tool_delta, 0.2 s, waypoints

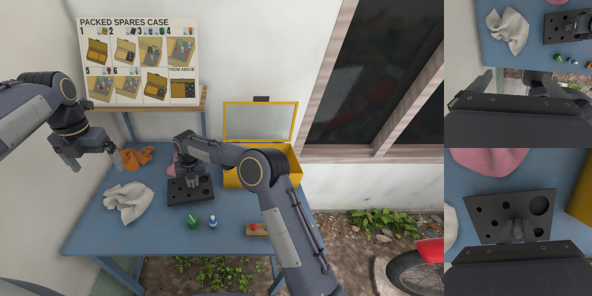R -121 628 489, 0 100 0, 98 0 20, 21. L -343 384 354, 0 100 0, 100 0 1, 110. Base. Head 0 41. Camera 696, 0 66 75, 100 0 0

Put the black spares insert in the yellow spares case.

R500499472500500500479 L500500500500500500500 B500500500
